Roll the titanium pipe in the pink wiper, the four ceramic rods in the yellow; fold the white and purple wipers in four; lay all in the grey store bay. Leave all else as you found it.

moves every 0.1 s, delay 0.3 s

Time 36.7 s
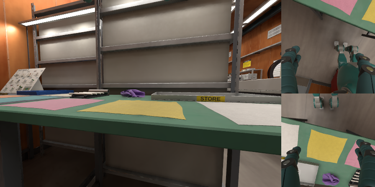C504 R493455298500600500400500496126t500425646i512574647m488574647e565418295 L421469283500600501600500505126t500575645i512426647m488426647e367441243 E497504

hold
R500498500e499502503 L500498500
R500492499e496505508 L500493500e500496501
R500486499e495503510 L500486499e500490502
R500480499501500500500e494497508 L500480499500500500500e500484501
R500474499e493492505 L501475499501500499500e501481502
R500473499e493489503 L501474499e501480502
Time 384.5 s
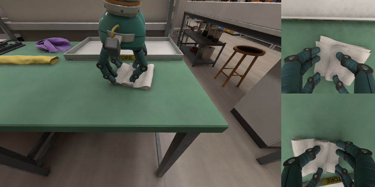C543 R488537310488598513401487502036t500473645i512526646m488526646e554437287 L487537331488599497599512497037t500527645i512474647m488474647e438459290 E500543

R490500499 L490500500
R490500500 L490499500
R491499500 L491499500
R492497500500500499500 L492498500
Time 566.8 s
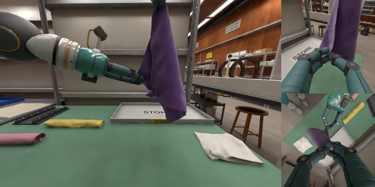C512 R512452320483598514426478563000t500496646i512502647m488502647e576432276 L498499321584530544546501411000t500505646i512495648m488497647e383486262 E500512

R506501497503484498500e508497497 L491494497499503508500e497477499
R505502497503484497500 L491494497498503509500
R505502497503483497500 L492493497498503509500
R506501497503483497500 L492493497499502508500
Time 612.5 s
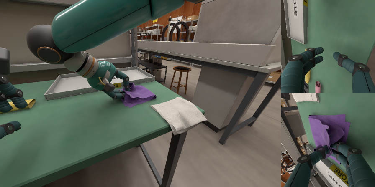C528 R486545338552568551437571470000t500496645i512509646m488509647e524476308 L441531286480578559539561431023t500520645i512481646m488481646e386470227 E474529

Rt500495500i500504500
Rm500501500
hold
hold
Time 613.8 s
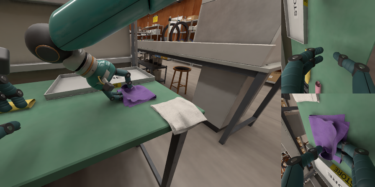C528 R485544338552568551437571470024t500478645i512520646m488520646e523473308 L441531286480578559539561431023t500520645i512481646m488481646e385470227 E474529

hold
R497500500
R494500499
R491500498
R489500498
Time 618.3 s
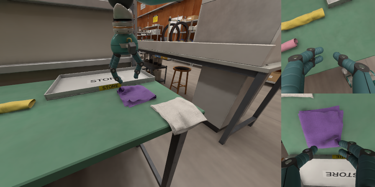C528 R487534346501599511410505457050t500466645i512533646m488533646e558469318 L420522270484586549599513510023t500520645i512481646m488481646e375477193 E474529

R503509504498500502500 L489498493501487492500
R502508504498500502500 L490498494501487492500
R502507503498500501500 L492498495501490493500
R502505502 L494499497500493495500
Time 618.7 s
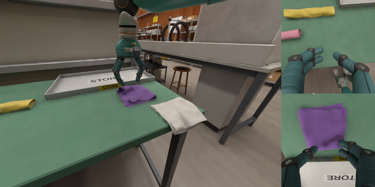C528 R489538348498600507410501457050t500466645i512533646m488533646e560472318 L416521267485587547595500530023t500520645i512481646m488481646e374474187 E474529

R501502501499500500500 L497500499500496498500
R500501501
hold
hold
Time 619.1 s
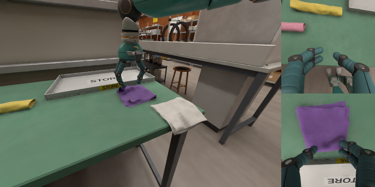C528 R490541349496600505410499457050t500466645i512533646m488533646e561474318 L412521265487588546590491543023t500520645i512481646m488481646e374472181 E474529

R500502500
R500504501
R499507501
R499508501
R499509502
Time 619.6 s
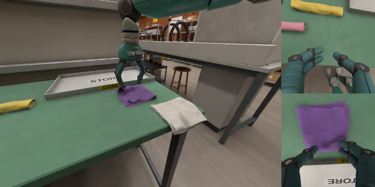C528 R490541349496600504410498457050t500466645i512533646m488533646e561474318 L412521265486588546590492543023t500520645i512481646m488481646e374472181 E474529

R499508502
R499508502
R500508502
R500507501e499500500
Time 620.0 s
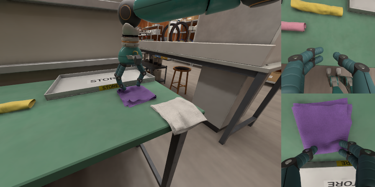C528 R489544350496600504410498457050t500466645i512533646m488533646e560476317 L412521265486588546590492543023t500520645i512481646m488481646e374472181 E474529

R500506501
hold
hold
hold
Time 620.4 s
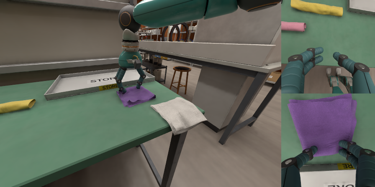C528 R489548350496600504410498457050t500466645i512533646m488533646e559477317 L412521265486588546590492543023t500520645i512481646m488481646e374472181 E474529

hold
R499501500
R499502500
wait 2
R500501500i500501501
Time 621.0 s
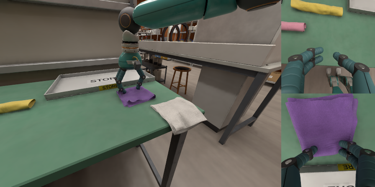C528 R489548351496600504410498457050t500466645i512533646m488533646e558478317 L412521265486588546590492543023t500520645i512481646m488481646e374472181 E474529

R500502500
hold
Rm500501501
L500500500
hold
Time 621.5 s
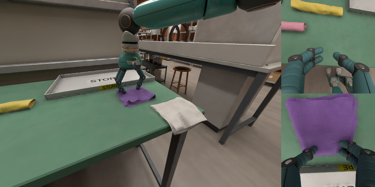C528 R489548351496600504410498457050t500466645i512532646m488533646e558478317 L412521265486588546590492543023t500520645i512481646m488481646e374472181 E474529

Ri500502501
hold
E508507
E528522
Ri500503500m500500499 E549540
E558546
E545536
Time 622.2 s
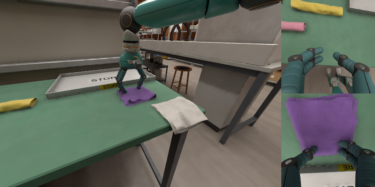C529 R490548351496600504410498458050t500466645i512532647m488533647e559478317 L413520266487588546590492542023t500520645i512481646m488481646e374472182 E475529

Ri500503501
hold
hold
hold
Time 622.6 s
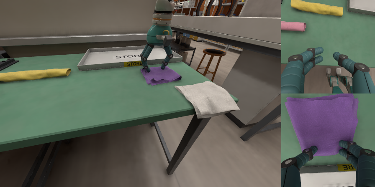C538 R514543349497600505402498478050t500466645i512533646m488533646e575472301 L421515283497588547597492522023t500520645i512481646m488481646e365466210 E487539

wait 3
R496501499
R490501498i500503501
R483501496
R478501494
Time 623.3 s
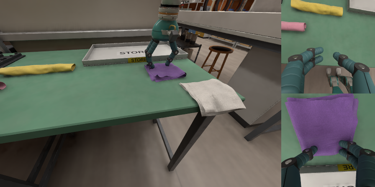C540 R520541350497600505402498480050t500466645i512533646m488533646e579470300 L425513286498588548598492520023t500520645i512481646m488481646e367464213 E488540

R475501493
R476501492
R476501491
R476501491
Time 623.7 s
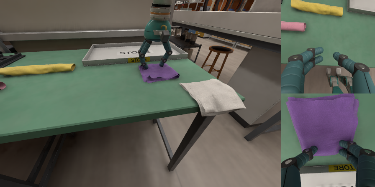C540 R512541348497600505402498480050t500466645i512533647m488533646e575470301 L425513286498588548598492520023t500520645i512481646m488481646e367464213 E488540

R477501489500500500500
R478501487
R479501485
R481501484
